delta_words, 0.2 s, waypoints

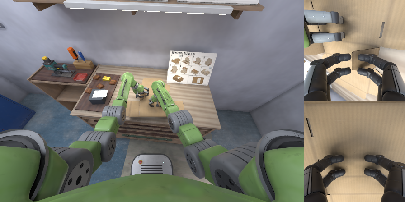R 48 779 480, 0 100 1, -100 0 -2, 43, tips 19 -30 130, 18 30 130, -18 30 130, -18 -30 130. L -57 731 555, 45 89 10, -89 45 3, 14, tips 19 15 130, 18 -15 131, -18 -15 130, -18 15 131. Base. Head 0 57. Camera 780, 1 83 56, 100 -1 0

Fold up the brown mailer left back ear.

R right 1 down 16 near 4 tipnear 1 open 12t500497503i500509506m500506503r500498503 L left 36 up 3 away 18 tipaway 1 tipleft 3 close 6t500498500i500503500m500505500r500495500 B500500500 E500500
